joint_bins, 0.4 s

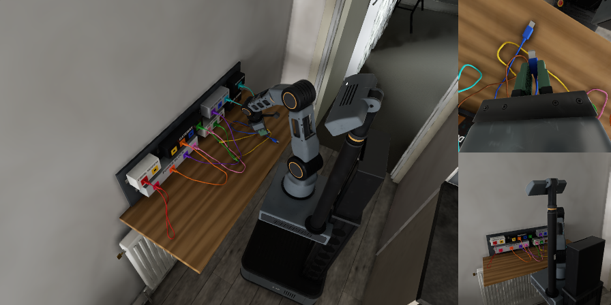R joints 28 13 124 -23 58 139, 313 -207 992, -35 -19 -92, -46 89 -1, 14. Torso joints 528. Base. Camera 32 859 2099, 26 -59 -76, -91 -40 0

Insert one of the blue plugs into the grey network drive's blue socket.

120 125 125 114 119 87 0 128 128 128 128
